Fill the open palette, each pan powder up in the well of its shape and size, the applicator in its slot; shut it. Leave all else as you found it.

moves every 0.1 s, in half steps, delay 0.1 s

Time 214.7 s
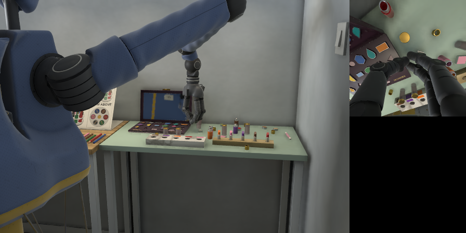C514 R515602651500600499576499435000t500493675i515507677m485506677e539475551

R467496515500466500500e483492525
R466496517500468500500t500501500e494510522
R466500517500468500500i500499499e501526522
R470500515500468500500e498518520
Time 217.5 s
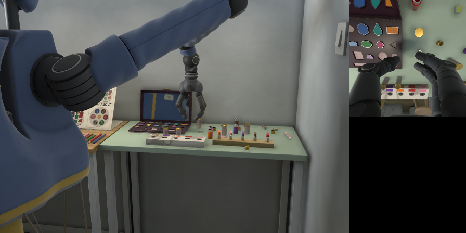C514 R514596647500600500596500473035t500470677i515528678m485528678e541472546

hold
R501496498500508500500t500508500i500492500m500492500
R504496498500518500500t500501500i500499500m500499500
R507496497501532498500t500504499i500497499m500497499e504508498
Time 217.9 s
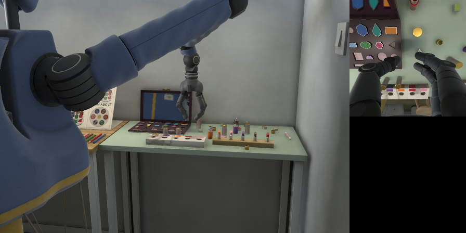C514 R515596646500600500594500466027t500475677i515524678m485524678e541473545

R511498497501548498500t500505500i500495500m500495500
R514498497500560500500t500505500i500496500m500496500
R516498496500568500500m500496501
R519498495500572500500t500504500i500496500m500496500e513520494
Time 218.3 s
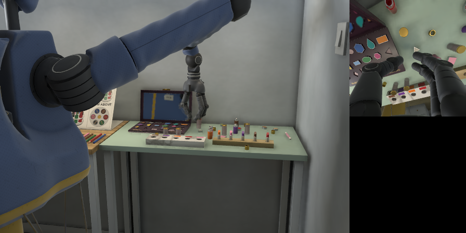C514 R518596646500600500571500430020t500478676i515521678m485521678e544476544

R518496497500572500500t500502500i500499500m500499500
R516496496500570500500t500505499i500496499m500497499
R516498493500568500500t500501500i500500501m500499500
R514500497500558500500t500503499i500498499m500497499
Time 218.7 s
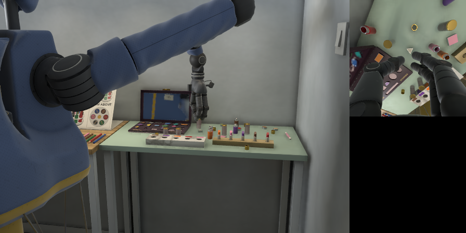C514 R523596645500600500525500403013t500482676i515518678m485518678e547480541

R511502497500546500500t500500501i500499501m500499501e506516501
R505504499500530500500t500501500i500499500m500499500e502510504
R501504498500516500500t500499501i500499501
Ri500499500
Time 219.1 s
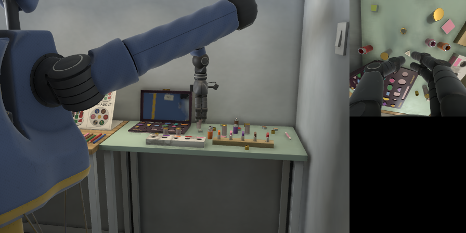C514 R525597645500600500500500400012t500483676i515518678m485517678e548482541

hold
hold
R498516499498498499500
R498534499498496499500
R498542499
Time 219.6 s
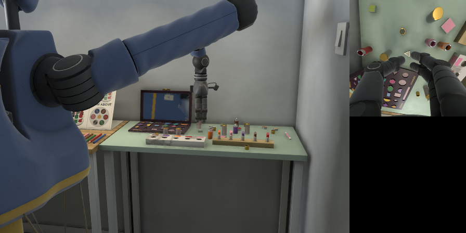C514 R525600645500600499501499400012t500482677i515517678m485517678e548484542

R498538499
R497528498
R497516498
R497504501
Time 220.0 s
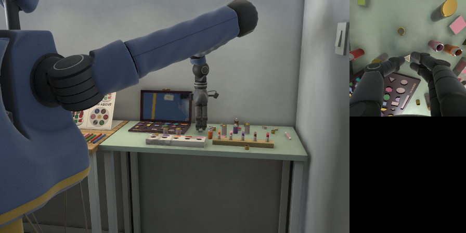C514 R525608644500600499502499400012t500482677i515517678m485517678e549488543

hold
R498498499
hold
hold
hold
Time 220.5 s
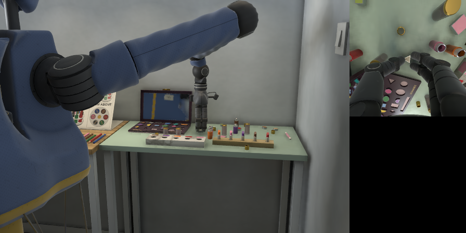C514 R525609644500600500502500400012t500482677i515517678m485517678e549488543

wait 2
Rt500505500i500495500m500496500
hold
Rt500506500i500495500m500496500
Rt500506500i500495500m500496500
Rt500506500i500495500m500496500
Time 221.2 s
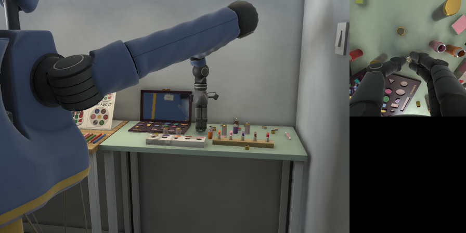C514 R525609644500600500502500400003t500487677i515513678m485513678e549488543

Ri500499499m500495500
Rt500503498i500497498m500498499
Rt500506496i500494497m500496497
Rt500510494i500491496m500492496
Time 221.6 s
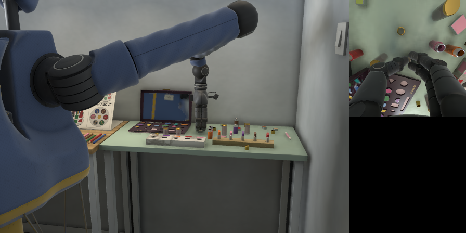C514 R525608644500600500502500400000t500491677i515511678m485511678e549488543

Rt500509496m500493497
Rt500508496i500492497
hold
hold
R497486501m500494497
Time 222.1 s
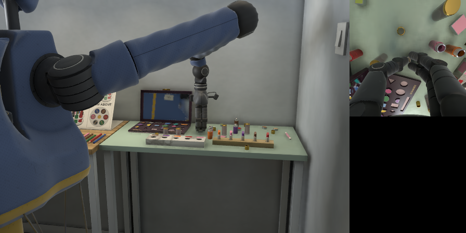C514 R525608644500600499502499400000t500491676i515511678m485511678e549488543

R495474501501504498500t500506497i500494498m500495498
R487464506501512498500t500505498m500496498
R479462511500518500500i500495498
R472474516500526500500t500504498i500496498m500497499e490492517
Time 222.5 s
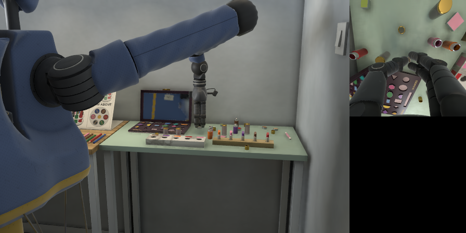C514 R523602646501600500494500400000t500491676i515511678m485511677e548486543

R466488517500534500500
R464496518500536500500e487502529
R463498519499538502500e478484533
R462496521500538500500e478486533
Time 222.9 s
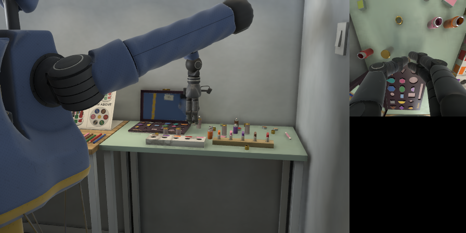C514 R516601650500600500467500405000t500490676i515511678m485511678e544483549

R462496521500538500500m500498499e484502530
R463498519500538500500
R465498519500538500500
R469500516500532500500
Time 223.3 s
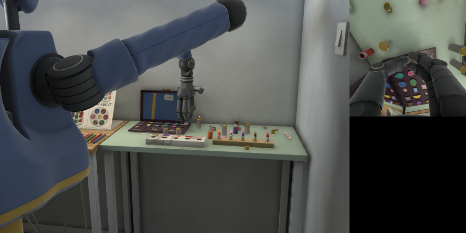C514 R508601654500600499441500419000t500490676i515511678m485511678e541484555

R476504513500524500500
R483506509500514500500
R491506504500506500500
R496502500
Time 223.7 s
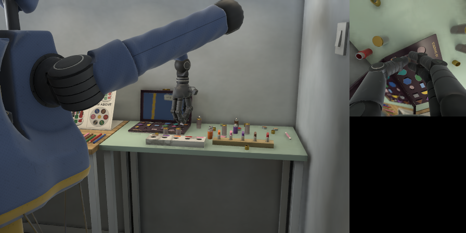C514 R504603657500600499432500427000t500490676i515511678m485511678e540486558

hold
hold
hold
R497504501500502500500
R496512502498504499500
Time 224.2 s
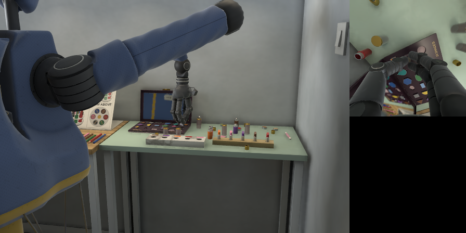C514 R504604657500600499431500427000t500490676i515511678m485511678e540486558

R497512501
R497508501
R498506499
R498504499
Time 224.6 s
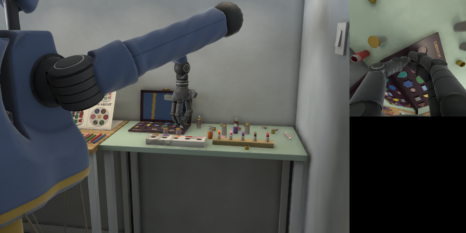C514 R504606657500600498430499428000t500491676i515511678m485511678e540488560

R498502499
hold
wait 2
Rt500502499i500497499m500498499
Rt500498500i500501500m500501500
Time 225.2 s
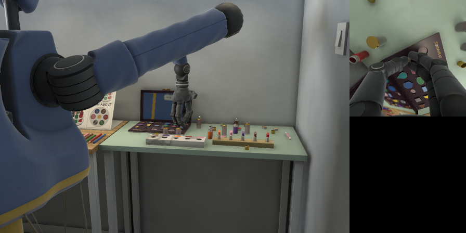C514 R504607657500600499430499428000t500491676i515511678m485511678e540488560

Rt500493500i500505500m500504500
Rt500491501i500506501m500505501
Rt500493501
Ri500503500
